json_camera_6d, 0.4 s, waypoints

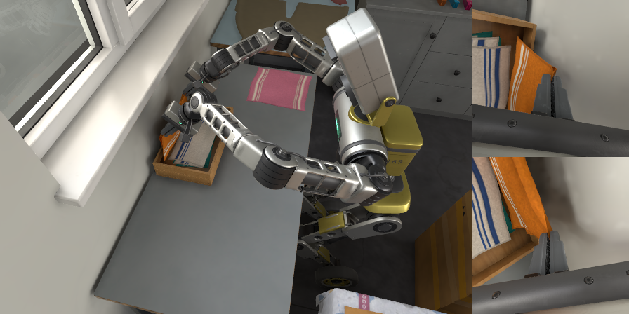R -180 -241 1152, -66 34 67, -72 -55 -43, 2. L -228 -82 1023, -66 34 67, -71 -56 -42, 2. Base. Camera 931, 0 -62 -78
{"right": {"position": [-0.180, -0.241, 1.152], "rotation": [-0.224, 0.765, -0.603, -0.720, -0.547, -0.427], "gripper": 0.002}, "left": {"position": [-0.228, -0.082, 1.023], "rotation": [-0.232, 0.759, -0.608, -0.713, -0.558, -0.424], "gripper": 0.002}, "base": [0.000, 0.000, 0.000]}

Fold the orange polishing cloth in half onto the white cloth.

{"right": {"position": [-0.171, -0.241, 1.149], "rotation": [-0.224, 0.765, -0.603, -0.719, -0.548, -0.428], "gripper": 0.001}, "left": {"position": [-0.220, -0.079, 1.020], "rotation": [-0.232, 0.761, -0.606, -0.719, -0.554, -0.419], "gripper": 0.000}, "base": [0.000, 0.000, 0.000]}
